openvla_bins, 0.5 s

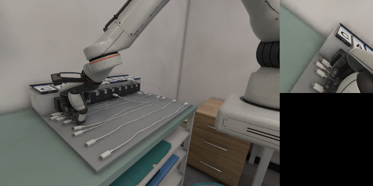R -246 105 501, -14 93 34, -77 -31 56, 0, tips 24 53 151, 28 72 154, 9 61 102, -14 57 90, -30 56 81. Base. Camera 254, 5 -96 -27

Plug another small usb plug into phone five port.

128 128 128 128 128 128 0 128 129 129 128 127 128 128 129 122 127 129 123 128 129 124 128 128 128
